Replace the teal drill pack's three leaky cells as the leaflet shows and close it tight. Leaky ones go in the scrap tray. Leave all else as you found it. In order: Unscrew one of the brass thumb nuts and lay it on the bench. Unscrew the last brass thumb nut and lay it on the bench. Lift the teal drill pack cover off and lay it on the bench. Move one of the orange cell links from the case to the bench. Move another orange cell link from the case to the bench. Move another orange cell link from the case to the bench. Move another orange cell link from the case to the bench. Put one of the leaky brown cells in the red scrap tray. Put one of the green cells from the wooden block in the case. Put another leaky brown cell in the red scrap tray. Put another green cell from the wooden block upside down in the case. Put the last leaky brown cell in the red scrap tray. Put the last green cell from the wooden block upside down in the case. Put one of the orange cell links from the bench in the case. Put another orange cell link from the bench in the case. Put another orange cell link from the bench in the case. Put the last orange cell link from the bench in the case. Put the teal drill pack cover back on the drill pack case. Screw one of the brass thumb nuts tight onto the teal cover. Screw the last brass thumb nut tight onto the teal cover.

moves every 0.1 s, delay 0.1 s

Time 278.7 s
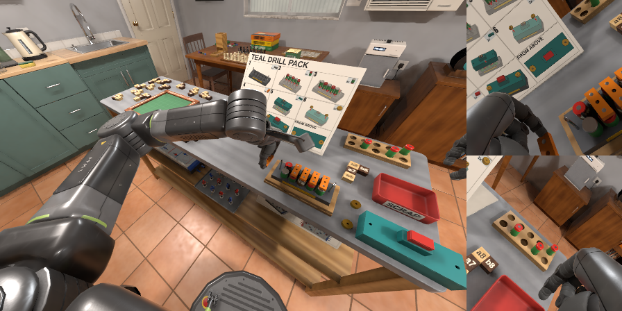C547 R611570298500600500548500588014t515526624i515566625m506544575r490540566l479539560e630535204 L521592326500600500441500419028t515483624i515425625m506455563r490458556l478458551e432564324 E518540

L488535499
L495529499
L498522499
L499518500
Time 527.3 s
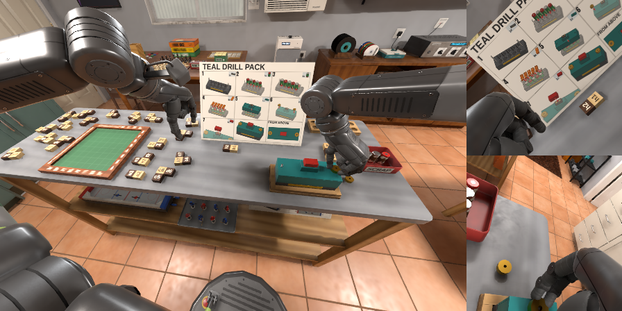C547 R572594318500600500584500446014t515531624i524560624m507560625r490543556l478542551e590521271 L467566336500600500468500405039t515491624i515417625m507457574r490460566l478461560e384529289 E518540

Rt506518494i498489496m500492497
Rt501500500i501500500m501500500
Rt500499500i499501500m500501500
Rt500498500i499501500m500501500
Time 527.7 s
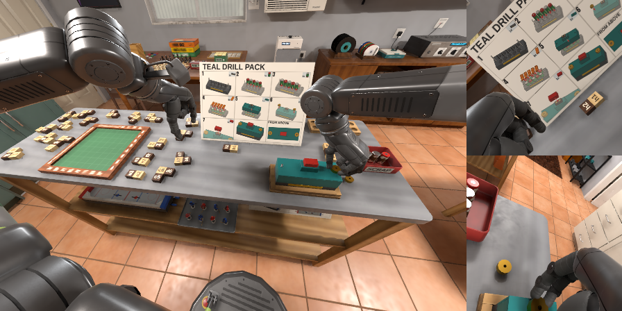C547 R572594318500600500584500446016t515530624i526561625m507562626r490543556l478542551e590521271 L467566336500600500468500405039t515491624i515417625m507457574r490460566l478461560e384529289 E518540

Rt500498500i499501500m500502500
Rt500498500i499502500m500502500
Rt500493500i500508500m500509500r500499504l500499503
Rt500493500i499512500m500511499
Ri498509500m500508499r500498507l501498506
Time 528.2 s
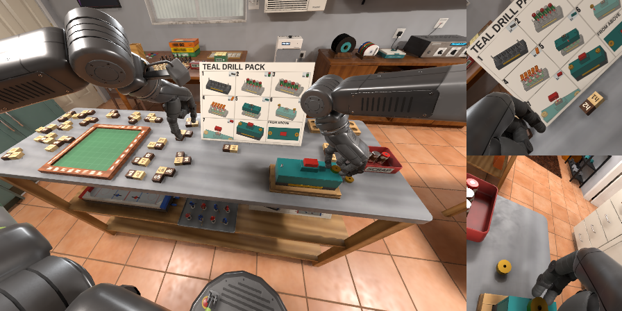C547 R572594318500600500584500446024t515526624i525565625m507566626r490543557l478541551e590521271 L467566336500600500468500405039t515491624i515417625m507457574r490460566l478461560e384529289 E518540

Ri499502500m500502500r500500504l500500503
Rr500501503l500500503
Ri500498500r500500502l500500502
hold
